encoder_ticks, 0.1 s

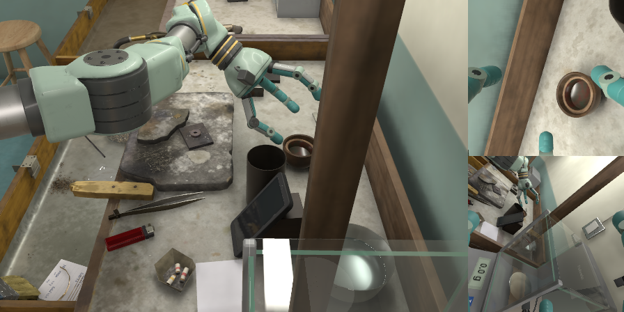R joints 62 49 -29 114 -83 63 -144, 484 -109 1139, 25 96 -14, 94 -20 29, 142, tips 0 -82 147, 71 41 147, -71 41 147. L joints 88 20 98 59 104 115 100, 640 567 895, 77 -29 -57, -58 -71 -41, 102, tips 0 60 147, 51 -29 147, -51 -29 147. Torso joints 258. Camera 539 -103 1370, -1 75 -66, 100 2 0
2753,2607,1719,3343,1100,2770,407,142,0,-82,147,71,41,147,-71,41,147,3049,2277,3163,2718,3231,3357,3186,102,0,60,147,51,-29,147,-51,-29,147,258

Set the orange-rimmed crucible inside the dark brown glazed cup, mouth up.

2753,2607,1719,3343,1100,2770,407,142,0,-82,147,71,41,147,-71,41,147,3082,2290,3141,2803,3121,3497,3065,104,0,61,147,52,-30,147,-51,-29,147,258
